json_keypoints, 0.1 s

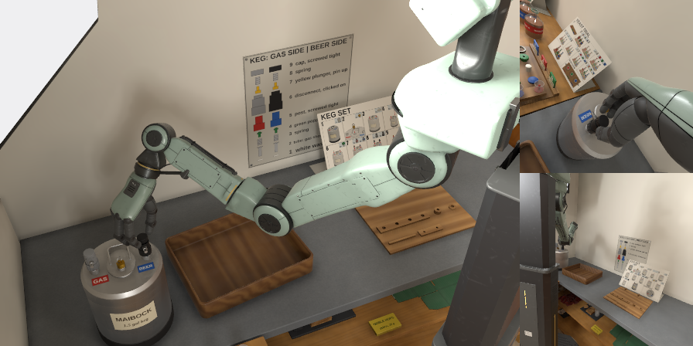R 667 266 1083, 1 0 -100, -1 100 0, 30, tips 19 32 148, 31 80 150, 8 81 150, -13 48 80. Base. Camera -234 819 2115, 51 -58 -64, -76 -64 -3
{"arm": {"points": [666.0, 266.1, 1203.2, 667.2, 240.9, 1083.3, 666.5, 290.6, 1083.1], "thumb": [19.4, 31.5, 148.3], "index": [31.2, 80.3, 150.2], "middle": [8.4, 80.5, 149.6], "ring": [-13.4, 48.5, 79.8]}, "base": [0.0, 0.0, 0.000]}

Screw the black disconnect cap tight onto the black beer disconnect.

{"arm": {"points": [666.7, 266.1, 1203.7, 671.4, 244.5, 1083.7, 661.4, 287.5, 1083.7], "thumb": [19.4, 34.5, 148.3], "index": [30.2, 75.3, 150.2], "middle": [8.4, 77.0, 149.6], "ring": [-13.4, 48.5, 79.9]}, "base": [0.2, 0.1, 0.000]}
